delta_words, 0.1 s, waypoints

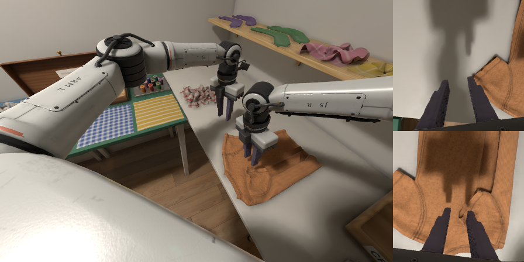R 205 440 244, 21 97 -9, 36 -17 -92, 30. L 127 409 446, 10 99 -2, 65 -9 -76, 35. Base. Head 24 49. Camera 1281, 0 76 65, 100 0 0

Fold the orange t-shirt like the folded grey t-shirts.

R right 13 up 11 away 6 tipnear 1 L ccw 1 B500500500 E499500
